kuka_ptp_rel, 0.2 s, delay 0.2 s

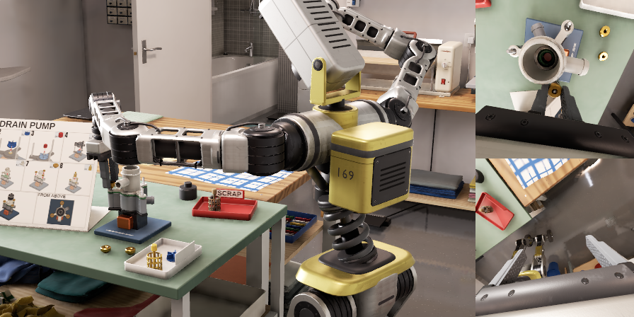R joints 145 62 -112 95 -63 115 -146, 370 -350 360, 0 0 -100, 0 -100 0, 110. L joints 88 37 -80 62 -93 98 -137, 561 278 137, -4 -3 -100, -31 95 -2, 23. Torso joints 443. Base. Camera -962 1222 704, 71 -65 -27, -68 -74 0

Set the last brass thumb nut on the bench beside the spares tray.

R: PTP_REL {A1 0.00, A2 0.05, A3 0.00, A4 0.00, A5 -0.02, A6 0.01, A7 -0.03}
L: PTP_REL {A1 -0.29, A2 0.25, A3 0.52, A4 0.55, A5 -0.25, A6 -0.10, A7 22.70}
L: GRIP(0.0)
